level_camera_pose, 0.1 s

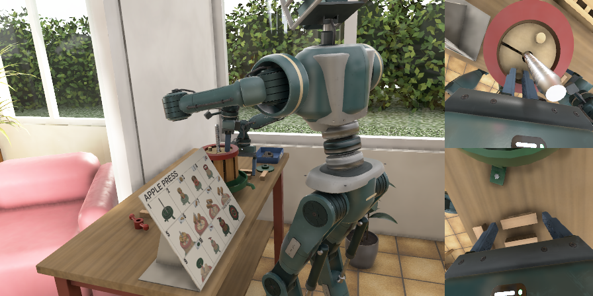R 55 613 1562, -8 98 -20, -94 0 35, 94. L -7 436 1378, -11 99 1, 7 0 100, 14. Base. Camera 648, -2 30 95, 100 6 0
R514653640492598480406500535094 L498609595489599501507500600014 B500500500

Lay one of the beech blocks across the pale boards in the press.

R514655641492598481406500535094 L498610594489599501507500600000
